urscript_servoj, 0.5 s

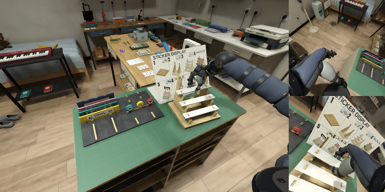R joints 50 74 -42 93 70 -66 17, 559 -471 148, -4 0 -100, 100 -3 -4, 30, tips 16 24 124, 24 68 125, 6 69 125, -10 43 56, -22 42 51. L joints 72 93 -29 131 100 -95 108, 376 333 361, 24 -58 -77, -59 -72 36, 96, tips 15 12 123, 21 -106 124, 4 -106 125, -13 -107 122, -28 -104 102. Torso joints 703. Base. Head -20 41. Camera 129 -28 573, 71 -25 -66, -34 -94 0
servoj([0.8725, 1.2853, -0.7276, 1.6248, 1.2269, -1.1600, 0.2931]) # right
rq_move(175) # right
set_thumb([0.016, 0.024, 0.124]) # right
set_index([0.024, 0.068, 0.125]) # right
set_middle([0.006, 0.069, 0.125]) # right
set_ring([-0.010, 0.043, 0.056]) # right
set_little([-0.022, 0.042, 0.051]) # right
servoj([1.2638, 1.6307, -0.4984, 2.2781, 1.7513, -1.6623, 1.8787]) # left
rq_move(0) # left
set_thumb([0.015, 0.012, 0.123]) # left
set_index([0.021, -0.106, 0.124]) # left
set_middle([0.004, -0.106, 0.125]) # left
set_ring([-0.013, -0.107, 0.122]) # left
set_little([-0.028, -0.104, 0.102]) # left
set_torso([0.703])
set_base([0.000, 0.000, 0.0000])
set_head([-0.3453, 0.7203])

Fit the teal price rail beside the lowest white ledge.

rq_move(142) # right
set_thumb([0.016, 0.018, 0.124]) # right
set_index([0.024, 0.076, 0.125]) # right
set_middle([0.006, 0.076, 0.125]) # right
set_ring([-0.010, 0.040, 0.060]) # right
set_little([-0.021, 0.039, 0.054]) # right
set_base([0.000, 0.000, 0.0001])
